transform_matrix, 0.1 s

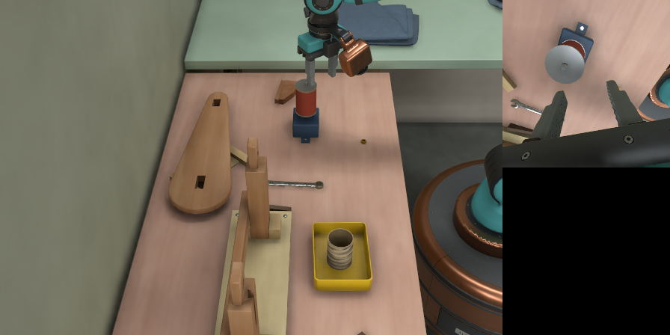R 565 -124 179, 0 0 -100, -91 -41 0, 52. Camera 834 1128 1050, -5 -74 -67, -99 12 -6
matrix: 0.409 -0.912 0.002 0.565 -0.912 -0.409 -0.003 -0.124 0.004 -0.001 -1.000 0.179; gripper: 0.052

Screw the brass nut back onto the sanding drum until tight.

matrix: 0.361 -0.933 0.002 0.513 -0.933 -0.361 -0.003 -0.092 0.003 0.000 -1.000 0.175; gripper: 0.042
